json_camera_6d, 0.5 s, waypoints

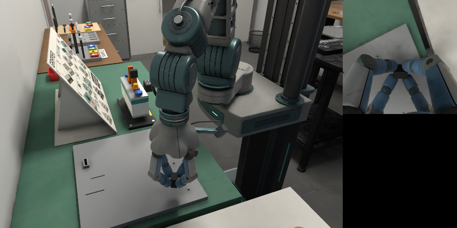R 7 145 617, 1 85 53, -76 35 -55, 21, tips 0 -19 157, 19 0 157, 0 20 157, -19 0 157. Base. Camera 1359, -1 -85 -53
{"arm": {"position": [0.007, 0.145, 0.617], "rotation": [0.647, 0.400, -0.649, -0.762, 0.345, -0.547], "gripper": 0.021, "thumb": [0.000, -0.019, 0.157], "index": [0.019, 0.000, 0.157], "middle": [0.000, 0.020, 0.157], "ring": [-0.019, 0.000, 0.157]}, "base": [0.000, 0.000, 0.000]}

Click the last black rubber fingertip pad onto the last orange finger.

{"arm": {"position": [-0.042, -0.050, 0.652], "rotation": [0.411, 0.482, -0.774, -0.912, 0.222, -0.346], "gripper": 0.006, "thumb": [0.000, -0.005, 0.149], "index": [-0.003, 0.000, 0.145], "middle": [0.000, -0.001, 0.145], "ring": [0.004, 0.000, 0.144]}, "base": [0.000, 0.000, 0.000]}
